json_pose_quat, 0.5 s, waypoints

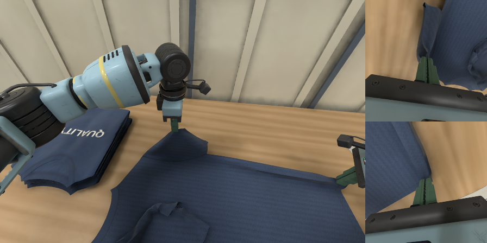R 491 -410 879, 16 2 -99, 95 -29 15, 2. L 551 90 962, 0 0 -100, -100 -9 0, 2. Base. Head 8 43. Camera 191 12 1329, 72 11 -68, 15 -99 0
{"right": {"position": [0.491, -0.410, 0.879], "rotation": [0.038, 0.799, 0.596, 0.071], "gripper": 0.002}, "left": {"position": [0.551, 0.090, 0.962], "rotation": [0.001, -0.739, 0.673, -0.001], "gripper": 0.002}, "base": [0.000, 0.000, 0.000], "head": [0.148, 0.751]}

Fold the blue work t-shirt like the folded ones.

{"right": {"position": [0.461, -0.410, 0.889], "rotation": [0.051, 0.728, 0.676, 0.098], "gripper": 0.000}, "left": {"position": [0.480, 0.089, 0.987], "rotation": [-0.002, -0.720, 0.694, 0.001], "gripper": 0.000}}
